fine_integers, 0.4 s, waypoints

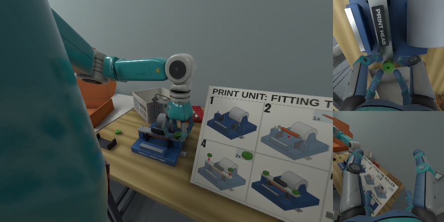R 430 -166 422, 40 91 -7, 85 -40 -36, 126, tips 0 -73 123, 72 0 123, 0 72 123, -72 0 123. L 341 299 88, 1 0 -100, 36 93 0, 37, tips 0 25 123, 25 0 123, 0 -25 123, -25 0 123. Base. Head 54 27. Camera 130 74 335, 52 72 -46, 81 -59 0
43039,-16635,42154,-16523,-6917,-12053,12610,0,-7257,12321,7237,0,12328,0,7237,12328,-7237,0,12328,34085,29873,8793,5664,30844,-3,3650,0,2474,12251,2484,0,12272,0,-2516,12285,-2537,0,12302,0,0,0,9443,4758

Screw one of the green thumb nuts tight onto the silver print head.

43068,-16543,42226,-16525,-6917,-12059,12610,0,-7253,12323,7235,0,12329,0,7235,12329,-7235,0,12329,34085,29873,8793,-6997,30600,8,2865,0,2074,12251,2084,0,12272,0,-2116,12285,-2038,0,12302,-71,-2,10,9415,4728
